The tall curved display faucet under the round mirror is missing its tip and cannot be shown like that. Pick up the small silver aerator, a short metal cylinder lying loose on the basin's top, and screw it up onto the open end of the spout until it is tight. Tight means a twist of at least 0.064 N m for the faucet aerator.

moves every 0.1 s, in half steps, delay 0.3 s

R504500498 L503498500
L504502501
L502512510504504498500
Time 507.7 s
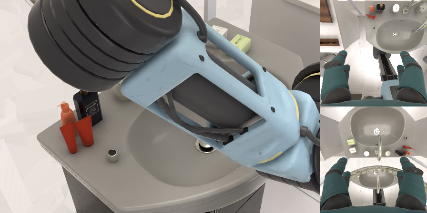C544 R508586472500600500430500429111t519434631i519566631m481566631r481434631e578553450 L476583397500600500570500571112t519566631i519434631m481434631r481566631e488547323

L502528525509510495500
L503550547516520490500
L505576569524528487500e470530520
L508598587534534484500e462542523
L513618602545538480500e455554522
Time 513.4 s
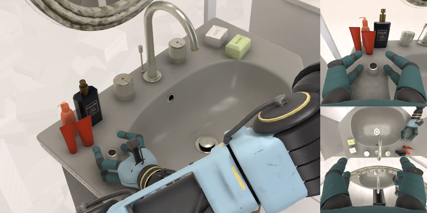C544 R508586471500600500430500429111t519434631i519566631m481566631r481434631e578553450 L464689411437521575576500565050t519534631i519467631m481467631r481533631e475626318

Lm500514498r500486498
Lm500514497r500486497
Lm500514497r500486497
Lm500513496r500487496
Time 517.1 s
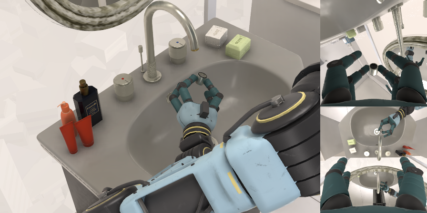C544 R508586471500600500430500429111t519434631i519566631m481566631r481434631e578553450 L514673444508495600405469506052t519534631i519466631m481484629r481516629e480636330

R504498498 L503502524495516459500
L501500517
L501500511
hold
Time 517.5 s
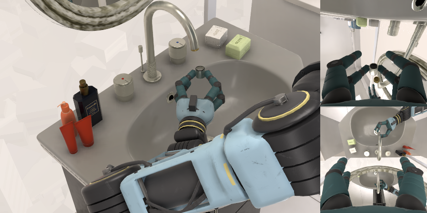C544 R508586472500600500430500429111t519434631i519566631m481566631r481434631e578553450 L516674450520490597403511521052t519534631i519466631m481484629r481516629e480635339

hold
hold
hold
L500488500
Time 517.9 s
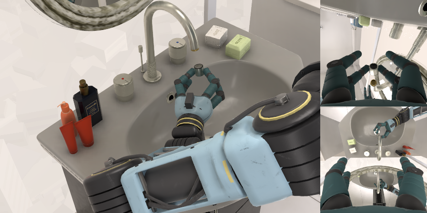C544 R508586472500600500430500429111t519434631i519566631m481566631r481434631e578553450 L516675452522490597404518524052t519534631i519466631m481484629r481516629e480634342

L498478499
L497466500
L496460502
L495460503501500498500
L496462502
L497468500
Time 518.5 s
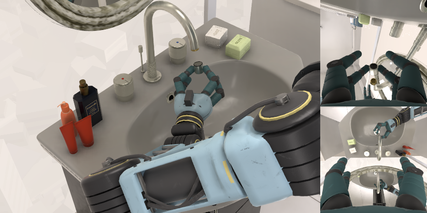C544 R508586472500600500430500429111t519434631i519566631m481566631r481434631e578553450 L516672452522490597404518523052t519534631i519466631m481484629r481516629e479633341

L497474500
L499480502
L500484503
L500486503
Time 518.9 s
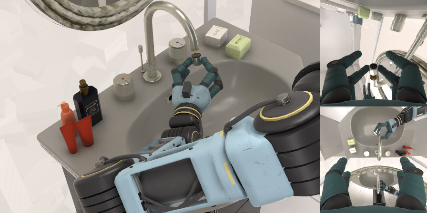C544 R508586472500600500430500429111t519434631i519566631m481566631r481434631e578553450 L514666452522490597405518523052t519534631i519466631m481484629r481516629e478631339

L502486501
L500488500
L500490500
L500492500
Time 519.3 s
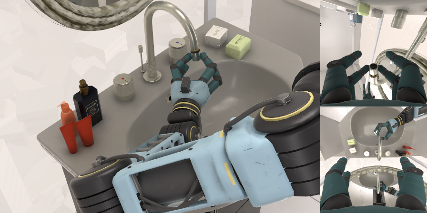C544 R508586472500600500430500429111t519434631i519566631m481566631r481434631e578553450 L514664453522490597405518523052t519534631i519466631m481484629r481516629e477630339

hold
hold
hold
hold
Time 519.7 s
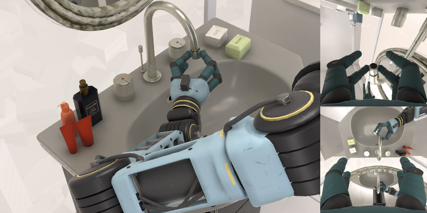C544 R508586472500600500430500429111t519434631i519566631m481566631r481434631e578553450 L514662453522490597405518524052t519534631i519466631m481484629r481516629e477630338

L503498500e495490512
Le489474522
Le486462535
Le486456541
L503498500499498502500
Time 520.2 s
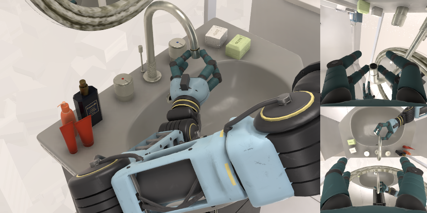C544 R508586472500600500430500429111t519434631i519566631m481566631r481434631e578553450 L514662453522489597405518524052t519534631i519466631m481484629r481516629e476629339

L503498500497494503500
L503498500497486503500
L504498501497478503500
L506498500496466505500
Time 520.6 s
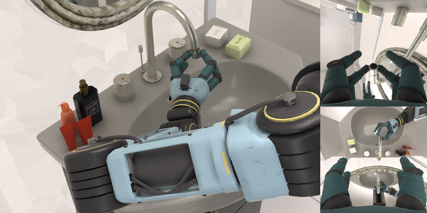C544 R508586472500600500430500429111t519434631i519566631m481566631r481434631e578553450 L514662453522489597405518523052t519534631i519466631m481484629r481516629e474623344

L506496500494456508500
L507496501492446509500
L507498501489440509500
L507498501489436509500e545552540
